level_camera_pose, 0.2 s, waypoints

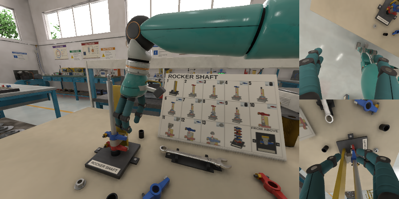R -54 153 309, -15 98 9, -46 1 -89, 37, tips 0 -28 146, 12 26 147, -12 26 147. L -366 -60 102, -1 100 0, 100 1 7, 126, tips 0 75 145, 12 -74 147, -12 -74 147. Base. Head 5 15. Camera 283, 0 26 97, 100 0 0
R487538327485598509454501411037t500500500i500500500m500500500 L409485275499600500600501507126t500500500i500500500m500500500 B500500500 E500500

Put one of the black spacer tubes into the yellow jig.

R494537332481596522436505423036t500501500
